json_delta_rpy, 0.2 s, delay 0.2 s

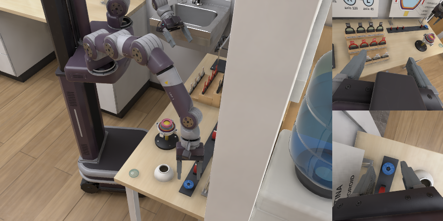R 457 -600 85, 2 -35 -93, -100 -8 1, 58. L 383 51 244, 53 -65 -54, -73 -68 11, 94. Base. Camera 455 -1317 1062, -8 73 -68, 99 10 -1

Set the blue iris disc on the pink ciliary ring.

{"right": {"position": {"x": -0.2, "y": 0.1, "z": -0.8}}}
